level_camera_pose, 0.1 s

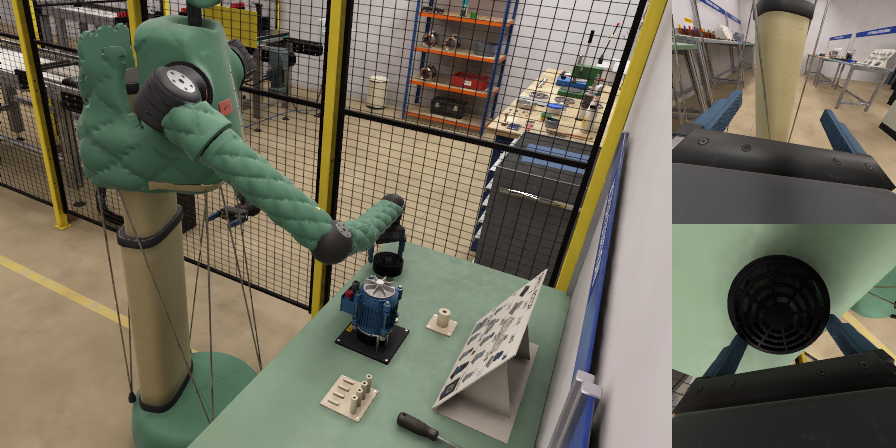R 254 1001 1634, 0 100 -1, -93 0 -37, 110. L -403 1040 1886, -51 -4 -86, -85 11 51, 110. Base. Camera 1036, 3 47 88, 100 -7 0
R563750658500600499407500463110 L399760721449496414415511551110 B500500500

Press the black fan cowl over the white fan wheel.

R564752656500600500407500463110
